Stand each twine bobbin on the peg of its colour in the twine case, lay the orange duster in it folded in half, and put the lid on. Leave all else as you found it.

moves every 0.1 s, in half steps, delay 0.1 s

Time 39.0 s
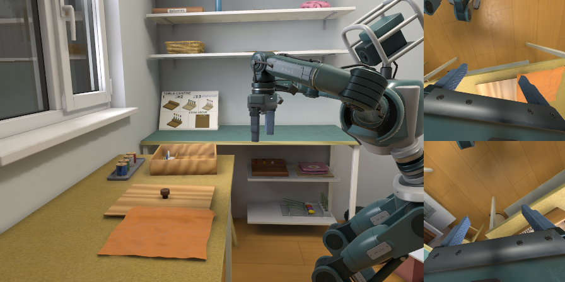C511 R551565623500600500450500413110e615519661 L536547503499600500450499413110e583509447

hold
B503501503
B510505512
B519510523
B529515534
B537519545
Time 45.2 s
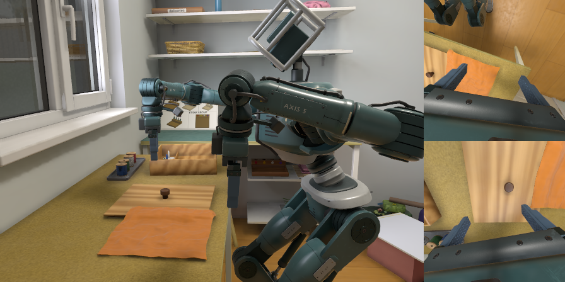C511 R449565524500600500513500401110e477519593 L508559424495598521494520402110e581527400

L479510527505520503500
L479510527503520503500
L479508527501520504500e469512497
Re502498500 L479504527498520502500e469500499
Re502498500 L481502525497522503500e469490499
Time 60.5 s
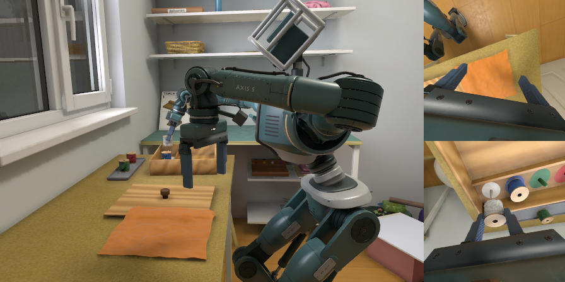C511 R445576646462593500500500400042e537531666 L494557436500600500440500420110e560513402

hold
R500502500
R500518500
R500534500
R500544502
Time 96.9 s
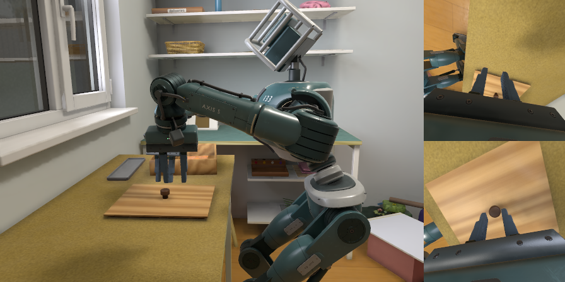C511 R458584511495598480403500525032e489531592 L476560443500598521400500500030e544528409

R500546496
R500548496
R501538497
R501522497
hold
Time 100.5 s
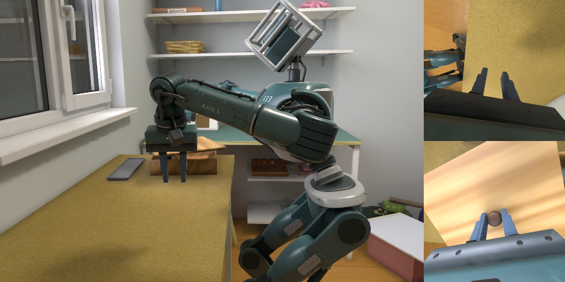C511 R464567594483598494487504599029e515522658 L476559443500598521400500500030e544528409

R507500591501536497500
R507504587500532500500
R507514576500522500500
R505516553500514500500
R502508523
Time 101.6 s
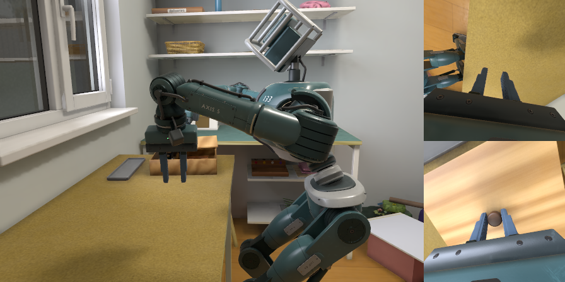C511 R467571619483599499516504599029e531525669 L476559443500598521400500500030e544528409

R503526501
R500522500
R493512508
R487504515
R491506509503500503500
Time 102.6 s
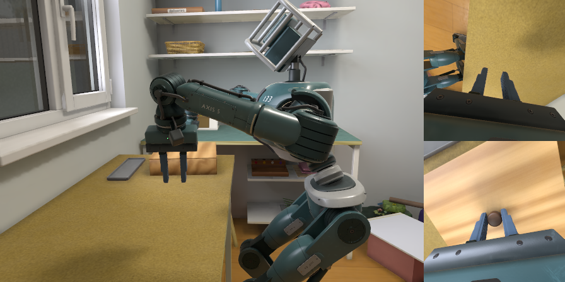C511 R465579621479598503517500599029e532528670 L476559443500598521400500500030e544528409

hold
R500498500500500500500
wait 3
R500500500500500500521
hold
hold
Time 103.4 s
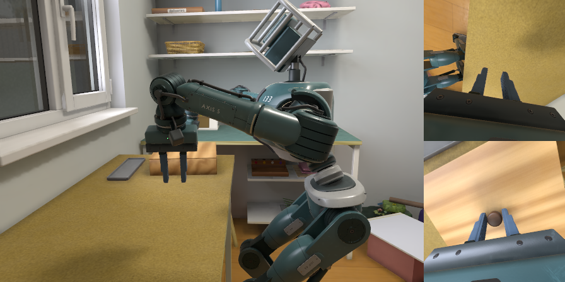C511 R465579621479598504517500599041e532529670 L476559443500598521400500500030e544528409

hold
hold
hold
R500490500
R502466499
R508440503
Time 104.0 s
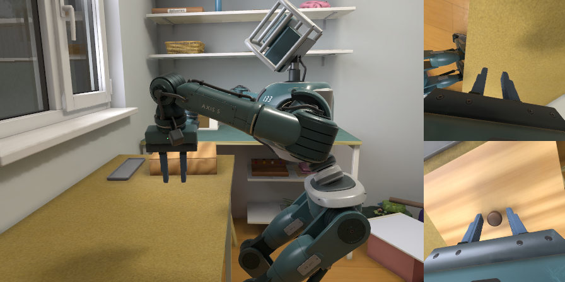C511 R465579621479598503517500599050e532528670 L476559443500598521400500500030e544528409

R517420512
R530420526
R548438542501500497500
R563456555
R570470560
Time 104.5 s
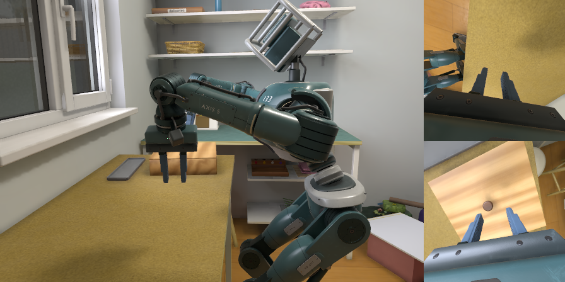C511 R474559628479598504517500599050e543524674 L476559443500598521400500500030e544528409

R569478558
R562482553
R545486541
R523494520
hold
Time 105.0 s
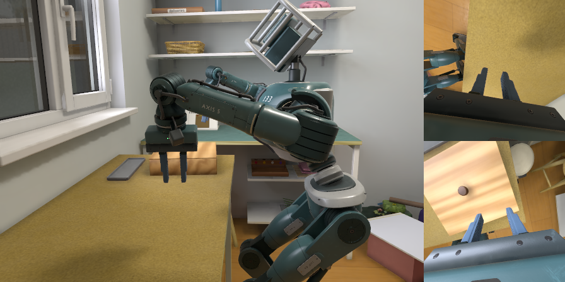C511 R489554641479598503516500599050e558528677 L476559443500598521400500500030e544528409

hold
R500500500
hold
hold
hold
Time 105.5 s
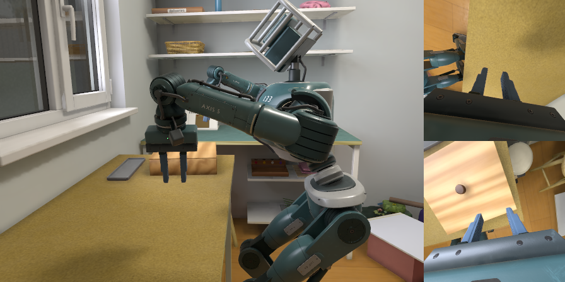C511 R490553641480598504516500599050e559528677 L476559443500598521400500500030e544528409

hold
hold
hold
hold
hold
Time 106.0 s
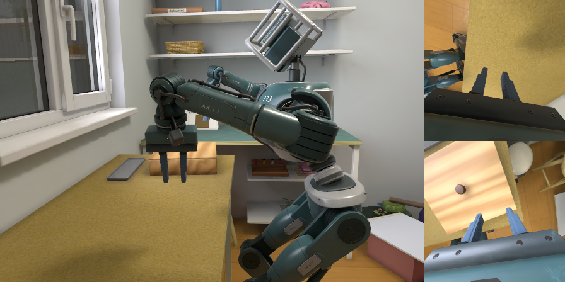C511 R490553641480598504517500599050e559528677 L476559443500598521400500500030e544528409

done
